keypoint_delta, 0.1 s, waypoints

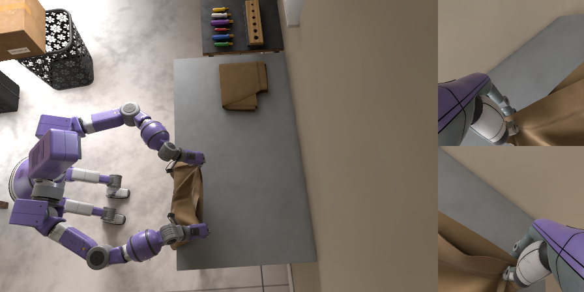R -105 1516 106, 13 99 2, 98 -13 11, 0, tips 14 39 124, 22 50 125, 3 50 126, -12 47 122. L -130 1514 419, 13 99 1, -99 13 1, 0, tips 14 -39 123, 22 -47 125, 4 -47 126, -12 -47 121. Base. Camera 1627, -2 95 32, 100 2 0

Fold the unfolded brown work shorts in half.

R523509502502499499502499499t508545472i496472484m502484491r500500500 L528510502501500501501500502t508463478i495526485m501513491r500499500 B500500500
